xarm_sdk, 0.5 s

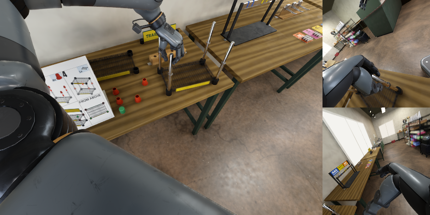R 466 -344 411, 59 61 -53, 72 -69 0, 96, tips 17 -13 122, 29 106 123, 6 107 125, -18 107 121. L 562 232 235, 1 2 -100, -20 98 2, 19, tips 17 -29 123, 25 -64 125, 6 -64 124, -13 -40 67. Base. Camera 111 33 643, 47 25 -85, 47 -88 0
right.set_servo_cartesian([465.8, -344.3, 410.9, 179.6, -57.8, 46.3])
right.set_gripper_position(850)
right.move_thumb(16.8, -12.7, 121.9)
right.move_index(29.1, 106.0, 123.5)
right.move_middle(5.6, 107.0, 124.6)
right.move_ring(-18.0, 106.8, 121.1)
left.set_servo_cartesian([562.1, 232.4, 235.4, 179.0, 0.7, -168.2])
left.set_gripper_position(167)
left.move_thumb(16.8, -29.1, 123.5)
left.move_index(25.1, -64.4, 125.0)
left.move_middle(5.6, -64.5, 124.3)
left.move_ring(-13.1, -40.1, 66.6)
base.move(0.0, 0.0, 0.0)

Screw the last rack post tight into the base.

right.set_servo_cartesian([465.7, -344.8, 410.5, 179.7, -57.8, 46.3])
left.set_servo_cartesian([562.1, 229.1, 236.0, 180.8, 0.6, -127.6])
left.set_gripper_position(168)
left.move_thumb(16.7, -29.2, 123.5)
left.move_index(24.9, -64.3, 125.0)
left.move_middle(5.6, -64.4, 124.4)
left.move_ring(-13.3, -40.2, 65.9)
